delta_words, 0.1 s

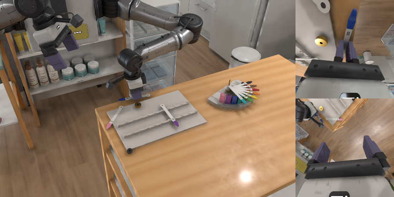R -242 432 725, 34 94 -2, -14 3 -99, 94. L -49 742 924, 11 99 3, -25 0 97, 11. Base. Camera 768, 0 64 77, 100 0 0

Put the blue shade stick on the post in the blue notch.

R right 0 L up 26 tipaway 0 close 11 B500500500
